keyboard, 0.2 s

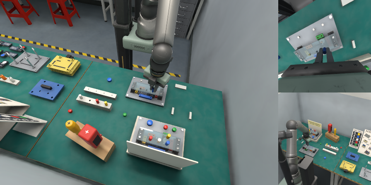R 95 543 391, 0 100 0, 82 0 -58, 11. Base. Camera 1440, 3 83 56, 100 -4 0

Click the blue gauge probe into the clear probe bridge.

> r3 x11
